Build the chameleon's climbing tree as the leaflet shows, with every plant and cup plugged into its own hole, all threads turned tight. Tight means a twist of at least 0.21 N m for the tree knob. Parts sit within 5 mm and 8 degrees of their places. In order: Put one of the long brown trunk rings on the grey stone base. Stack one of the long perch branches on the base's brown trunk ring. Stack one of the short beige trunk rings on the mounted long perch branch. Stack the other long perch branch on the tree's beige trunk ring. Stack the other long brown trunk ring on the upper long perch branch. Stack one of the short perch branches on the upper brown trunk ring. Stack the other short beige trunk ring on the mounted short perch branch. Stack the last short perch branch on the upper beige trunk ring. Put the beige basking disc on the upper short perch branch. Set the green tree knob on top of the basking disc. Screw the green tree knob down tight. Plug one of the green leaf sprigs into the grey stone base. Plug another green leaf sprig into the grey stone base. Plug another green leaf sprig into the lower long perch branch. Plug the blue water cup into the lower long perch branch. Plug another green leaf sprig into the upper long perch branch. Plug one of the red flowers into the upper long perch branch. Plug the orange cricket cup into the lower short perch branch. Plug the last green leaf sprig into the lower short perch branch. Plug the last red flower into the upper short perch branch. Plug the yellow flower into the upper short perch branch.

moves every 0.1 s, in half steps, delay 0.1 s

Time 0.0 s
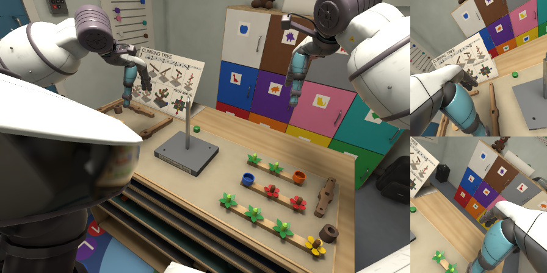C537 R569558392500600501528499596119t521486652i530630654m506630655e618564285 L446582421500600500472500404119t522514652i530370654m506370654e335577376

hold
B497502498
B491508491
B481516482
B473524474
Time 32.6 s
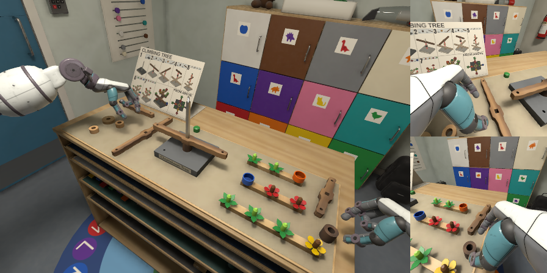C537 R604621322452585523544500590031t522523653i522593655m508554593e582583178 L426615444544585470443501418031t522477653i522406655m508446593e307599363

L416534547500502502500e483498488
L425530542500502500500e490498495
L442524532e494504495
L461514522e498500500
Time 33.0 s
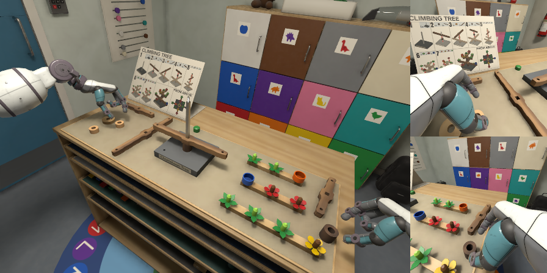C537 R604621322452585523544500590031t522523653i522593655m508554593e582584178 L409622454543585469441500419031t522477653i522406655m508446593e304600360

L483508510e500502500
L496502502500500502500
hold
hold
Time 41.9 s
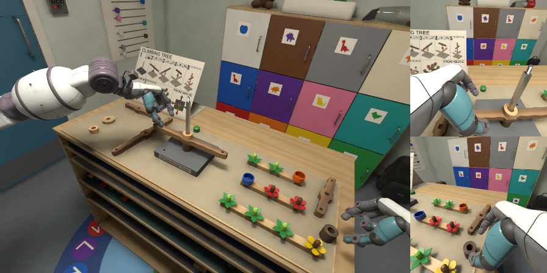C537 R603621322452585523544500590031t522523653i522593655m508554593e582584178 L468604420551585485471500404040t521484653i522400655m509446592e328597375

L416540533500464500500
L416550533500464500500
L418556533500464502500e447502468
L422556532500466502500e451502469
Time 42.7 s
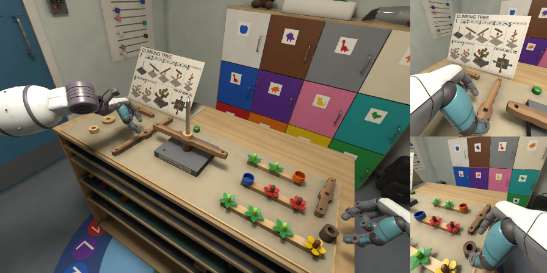C537 R604621322452585523544500590031t522523653i522593655m508554593e582584178 L437623433553585508515500401040t521484653i522400655m509446592e306599362

hold
L500500500
hold
L504506500
L516522500
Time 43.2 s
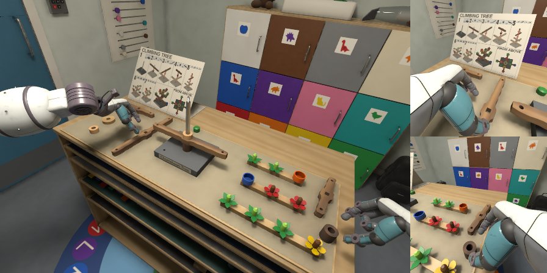C537 R604621322452585523544500590031t522523653i522593655m508554593e582583178 L436624434552585509517500401040t521484653i522400655m509446592e306599362

L526534501
L526538503500498500500
L522534504t500496500i499503500
L518530502t500493500i500505500
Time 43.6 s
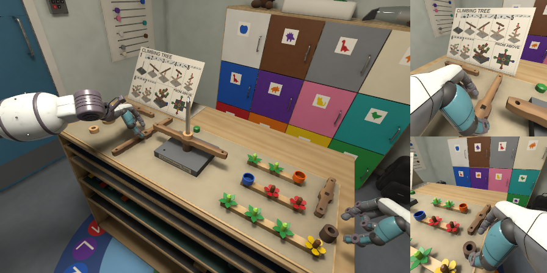C537 R604621322452585523544500590031t522523653i522593655m508554593e582583178 L441630434552585509517500402040t521484653i522400655m509446592e309602363

L514522502i500505500
L508512501i500505500
Lt500497500i500505500
Lt500497500i500505500
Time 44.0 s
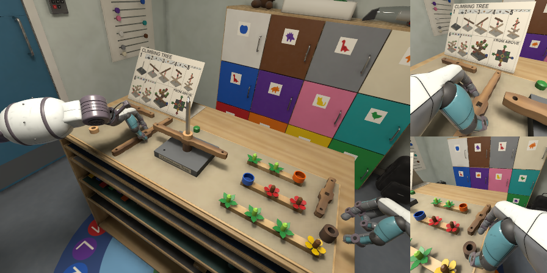C537 R604621322452585523544500590031t522523653i522593655m508554593e582583178 L443634435552585509518500402030t521477653i521407655m509446592e311605364

Lt500497500i500505500
Lt500497500i500500499
Lt500501500i500501500
Lt501494499i501508499m500500499
Lt501485497i502518497m500500496
Lt502477495i504524494
Lm500500496
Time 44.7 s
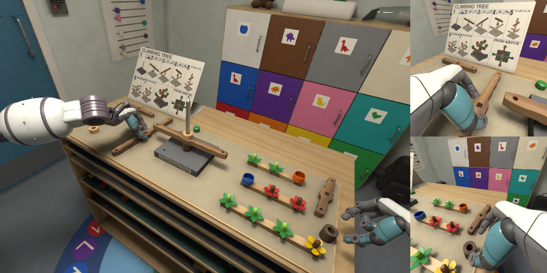C537 R604621322452585523544500590031t522523653i522593655m508554593e582583178 L443634435552585509518500402025t521474653i522411654m509446590e311605364

Lt502476495i503523495m500500496
Lm500500496
Li503522495m500500496
Lm500500496
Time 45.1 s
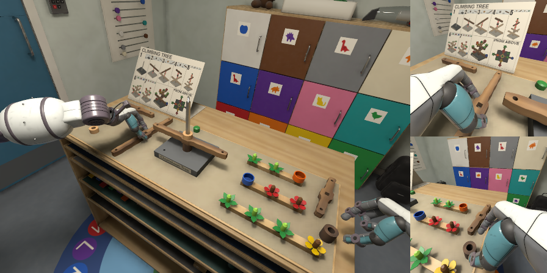C537 R604621322452585523544500590031t522523653i522593655m508554593e582583178 L443634435552585509518500402025t521473653i522411655m509446585e311605364

L500492500
L500470500m500500496
L504444496e505478509
L511420489e512470515
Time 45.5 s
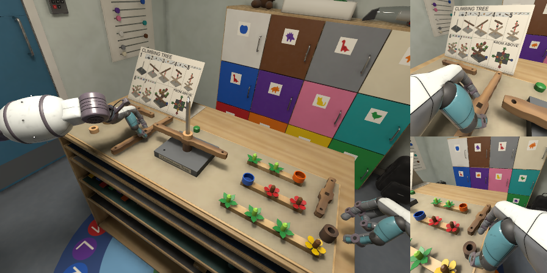C537 R604621322452585523544500590031t522523653i522593655m508554593e582583178 L443630435552585509518500402025t521473653i522411655m509446581e312604365

L524408481i503523494m500498498e528472523
L537408470500498500500e539478528
L548412463e551480532
L553414457500498500500e561476535
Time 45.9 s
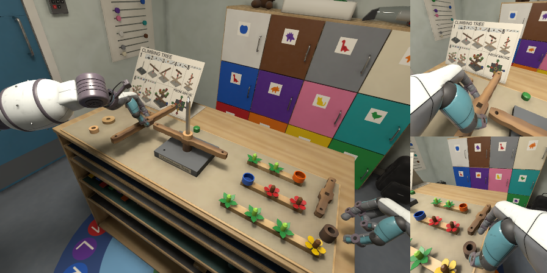C537 R604621322452585523544500590031t522523653i522593655m508554593e582584178 L449612430552585510519500402025t521473653i522411655m509444578e316599369

L555414454500498500500
L553414455
L553414457500498500500
L551416459e573462530
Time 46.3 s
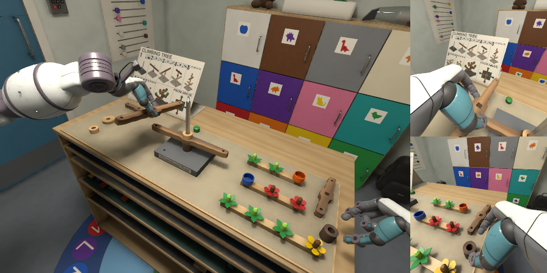C537 R604621322452585523544500590031t522523653i522593655m508554593e582584178 L460594421552585511520500402025t520473653i522411655m509444578e329594376

L551416459500496500500e575456528
L551414457e576454526
L551416457498498502500t504478495e582452523
L549420459500498502500e578452519
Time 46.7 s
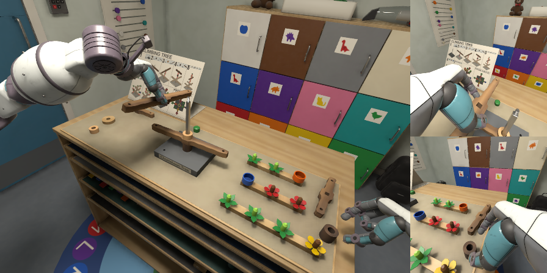C537 R604621322452585523544500590031t522523653i522593655m508554593e582584178 L470577412552585512522500403025t520473653i522411655m509444578e344586382

L544428465500498500500e569454514
L533448473500498500500e549458507
L520464484e524462503
L507484493e504478500
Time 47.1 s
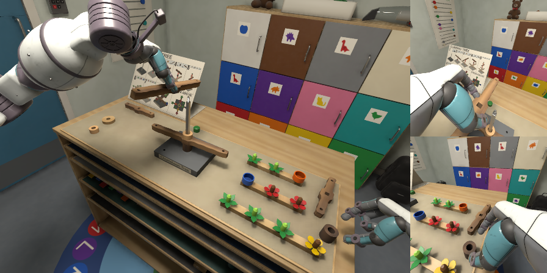C537 R604621322452585523544500590031t522523653i522593655m508554593e582584178 L479563405551585513524500403025t522473653i522411655m509444578e358576385

hold
L500500500
hold
hold
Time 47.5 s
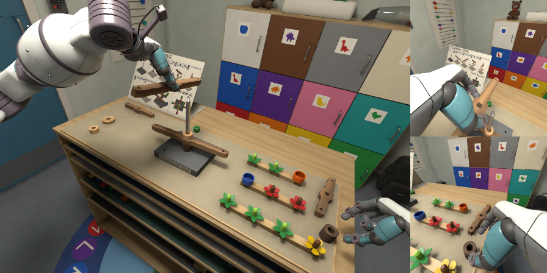C537 R604621322452585523544500590031t522523653i522593655m508554593e582584178 L479562405551585513524500403025t522473653i522411655m509444578e359574385

L500500500501500492500
L498502500504500484500
L496502500504498480500
L496502498504498478500
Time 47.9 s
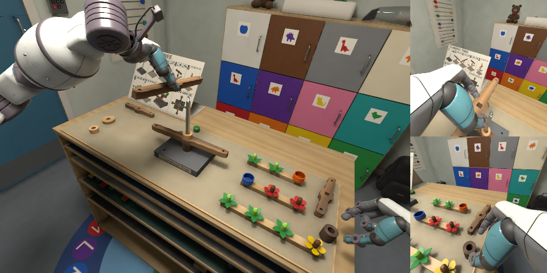C537 R604621322452585523544500590031t522523653i522593655m508554593e582584178 L479562405557581514524500403025t522473653i522411655m509444578e357576385

L498500498503500476500
L498502498503500476500
L496502500504500480500
L498500498504500484500
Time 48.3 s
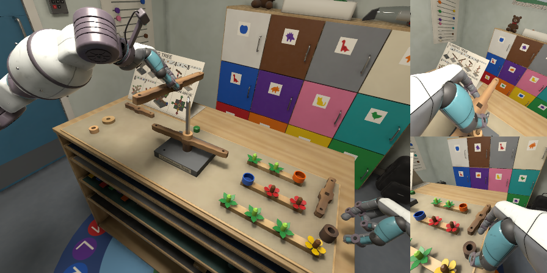C537 R604621322452585523544500590031t522523653i522593655m508554593e582584178 L479562405569570516525498403025t522473653i522411655m509444578e352582384

L500500498501500490500
hold
hold
hold
hold
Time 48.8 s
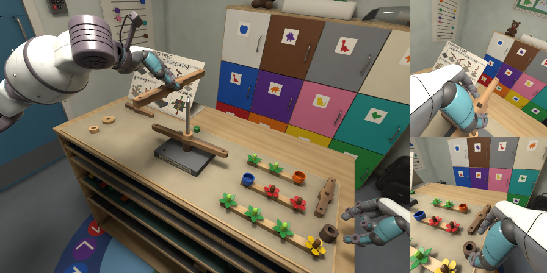C537 R604621322452585523544500590031t522523653i522593655m508554593e582584178 L479562404573566517524498403025t522473653i522411655m509444578e349585383

L498500502
L500502502e494496499
hold
L500500500
hold
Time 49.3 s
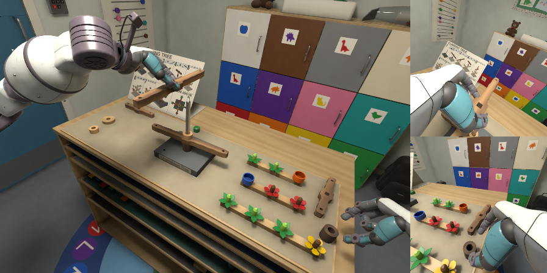C537 R604621322452585523544500590031t522523653i522593655m508554593e582584178 L479562405573566517524498403025t522473653i522411655m509444578e348585383

hold
L524502505
L545508511
L555520514
L547530513
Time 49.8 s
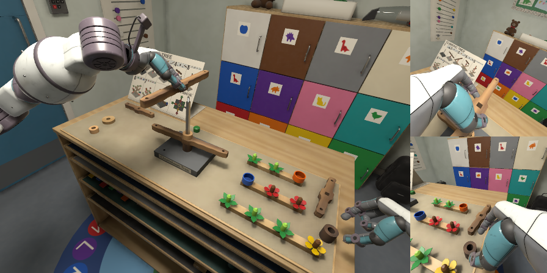C537 R604621322453585523544500590031t522523653i522593655m508554593e582584178 L485563406573566517524498403025t522473653i522411655m509444578e353585384

L527536507e514516502
L508540503e496518498
L498536500e486520497
L498534500500500498500e486520497
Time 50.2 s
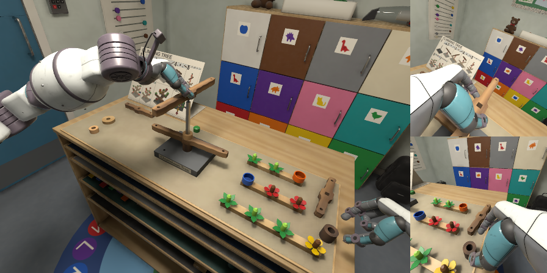C537 R604621322452585523544500590031t522523653i522593655m508554593e582584178 L490571408573566517524498403025t522473653i522411655m509444578e357588384

L500534500
L500536498
L500550498
L500570500e483534492
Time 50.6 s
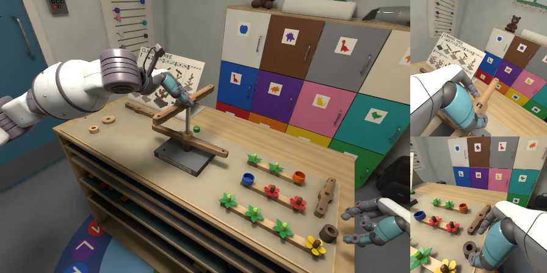C537 R604621322452585523544500590031t522523653i522593655m508554593e582584178 L490578408574565517524498403025t522473653i522411655m509444578e354592383

L500588500e477538489
L500594500
L500590498
L500576500
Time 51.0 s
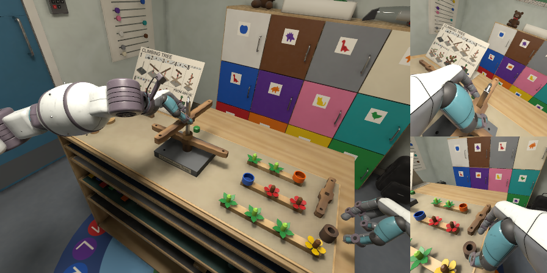C537 R604621322452585523544500590031t522523653i522593655m508554593e582584178 L490596408574566517524498403025t522473653i522411655m509444578e350601381

L500554500e493524491
L500534498e492510495
L500514498
hold
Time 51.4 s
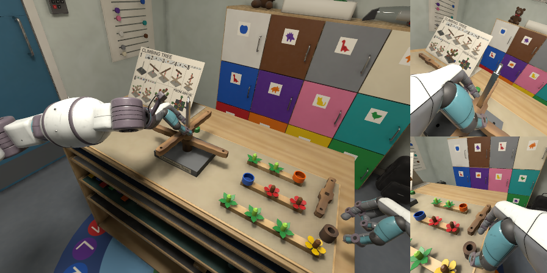C537 R604621322452585523544500590031t522523653i522593655m508554593e582583178 L490607408574565517524498403025t522473653i522411655m509444578e348607379

L500500500
hold
L500500500500498500500t501483496i502518496
L500502498500492500500t501494499i501506499
L500506496500488500500t500501500i500499500
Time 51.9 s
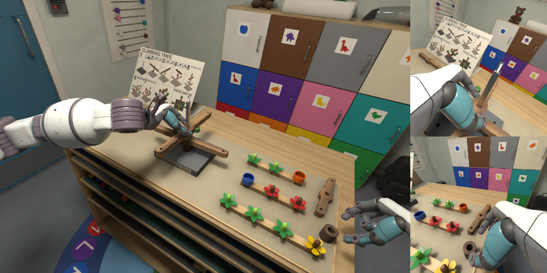C537 R604621322452585523544500590031t522523653i522593655m508554593e582583178 L490607408574565517525498403026t521473653i522411655m509444578e348607379

L502504498500490500500
Lt500501500
Lt500501500i499500500
Lt500503500i499498500
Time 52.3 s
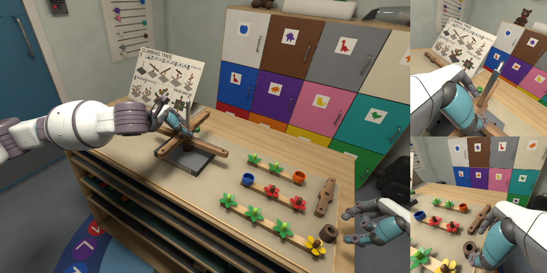C537 R604621322452585523544500590031t522523653i522593655m508554593e582583178 L490608408573565522531498405028t521475653i522409655m509444578e351608380

Lt500507500i499493500m500501504
Lt500510500i499490500m500501507
Lt500507500i500493500m500499508
Lm500500507
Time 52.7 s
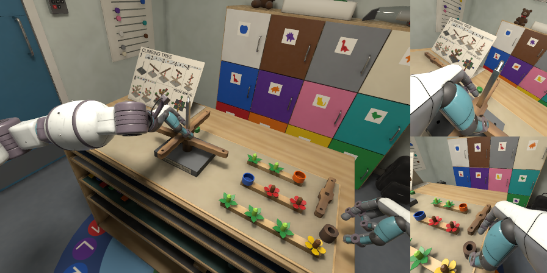C537 R604621322452585523544500590031t522523653i522593655m508554593e582584178 L490608408572565522531498405040t521483653i521401655m509445583e351608380

R498506500 L494496497m500500507
R488520503 L479482494m500501505
R479532506 L463468492t500496500i500502500m500501504
R477534508 L446462500500504502500t500494500i500505500e444470494
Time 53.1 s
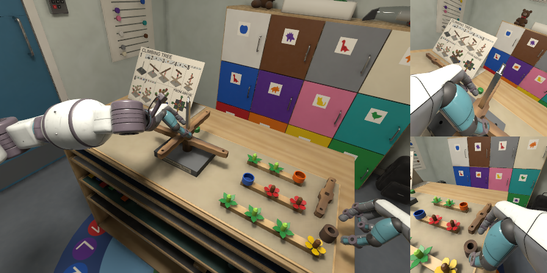C537 R602624322452585523544500590031t522523653i522593655m508554593e582584178 L488605407572565522531498405042t521485653i521399655m509445591e350608380

R481532506t500502500i500498500 L436468519500508504500t500495500e423468488
R485528506t499505500i500495500 L432490549499516506500t500501500i500501500e408476476
R487522507 L433510575497522508500t500497500i500504500e405486468
R491512505t500504500i501495500 L434522589497524508500t500499500i500502500e411484466
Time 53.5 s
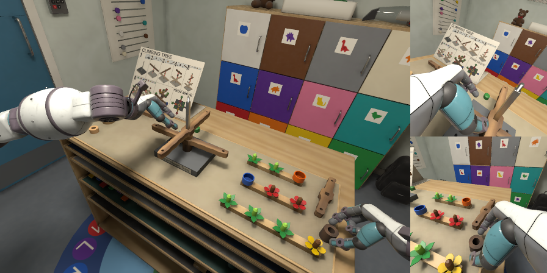C537 R599630324452585523544500590026t521526653i522590655m508554593e582585178 L475601412572568516523499403036t521481653i521403655m509446592e336602377

Rt500503500i500495500 L436524592499526508500i500503500e419486467
Rt500503500i500495500 L436524590499526508500i500500499e433486471
Rt500503500i500495500 L436524592501524506500t500499500e448484476
Rt500499500i500498500 L438524592501524506500
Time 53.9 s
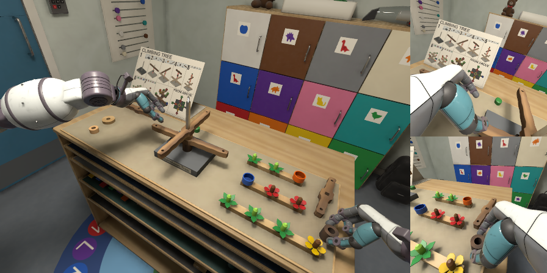C537 R598631324452585523544500590021t521529653i522585655m508554593e582585178 L461606430569572502505498400033t521479653i522406654m509446592e320599371

Rt500502499i500497499m500500499 L438526592501524508500
Rt501506499i501494499m500500496 L438524592501524508500i500500501
Rt501510498i501492498 L438526592501524508500
Rt501509499m500500496 L438524592503524506500e504496502
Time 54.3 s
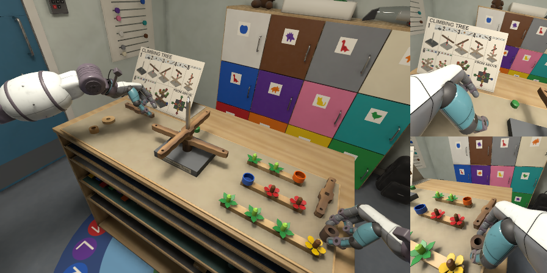C537 R598631324453585523544500590019t521529653i523584655m509554591e582585178 L448611449564576491487499401033t521478653i521405654m509446592e314597368

Rt501509499i501491498m500500496 L440524590503524506500
Rm500500496 L440524588503524508500
Rm500500496 L440528588505524509500
Rm500500496 L440524590505524509500
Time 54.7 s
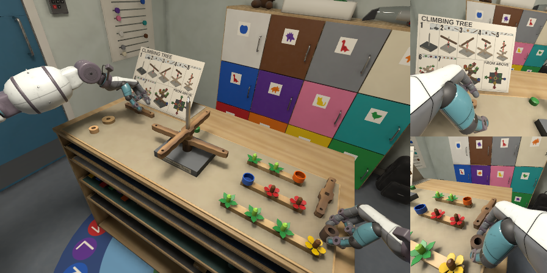C537 R598631324453585523544500590019t522530653i523583654m509554586e582585178 L435617467557580481470499405032t521478653i522405655m509446592e318597370

L440526588505522509500
Rm500500496 L443522584505522509500e569494532
L448522575505520509500e571484532
L461514558505516507500
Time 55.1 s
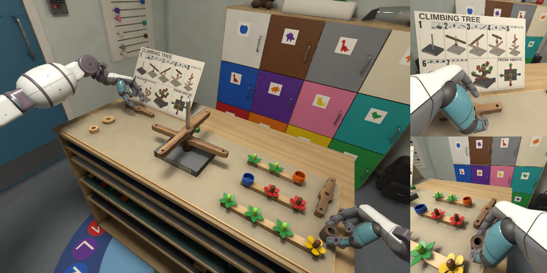C537 R598631324453585523544500590019t522530653i523583654m509555581e582585178 L422622484549583474454499411032t521478653i522405655m509446592e330598375

Rm500501498 L474510537504510504500
L488506517
L495500506
hold
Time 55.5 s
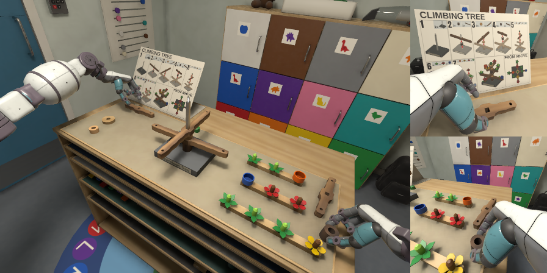C537 R598631324452585523544500590019t522530653i523583654m509555579e582585178 L418624491546584472448500414032t521478653i522405655m509446592e340596380

hold
R500478500
R498452504
R484426516
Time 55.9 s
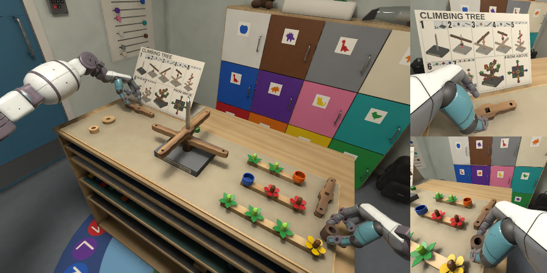C537 R598628324452585523544500590019t522530653i523583654m509555579e582585178 L418624491545585472449500414032t521478653i522405655m509446592e340596380

R465420530e508488521
R444430548500498500500e510494533
R431442561
R425454564
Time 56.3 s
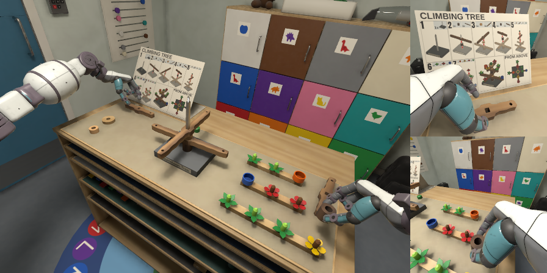C537 R589613331452585523544500590019t522530653i523583654m509555579e583583182 L417623491545585472449500414032t521478653i522405655m509446592e340596380

R424452566500498500500
R423454564
R423452564502496500500
R424452566e510496572
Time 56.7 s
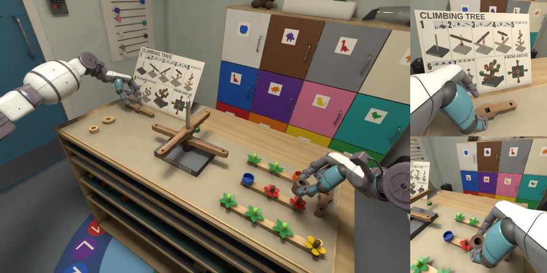C537 R573603345452585522542500591019t522530653i523583654m509555579e586585195 L418624491545585472449500414032t521478653i522405655m509446592e340596380

R424452566500498500500e509490581
R422452566e507490583
R423454564500498500500e503492585
R425452564e498488588
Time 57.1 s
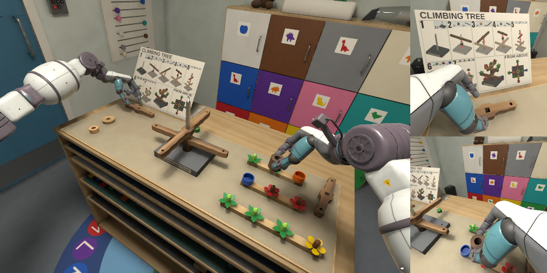C537 R557594359451585521541500591019t522530653i523583654m509555579e588584211 L418624491545585472449500414032t521478653i522405655m509446592e340596380

R425452564e497486586
R425454564502498500500e492484592
R424454566e488482593 L500502500
R424452566500498498500e484476595
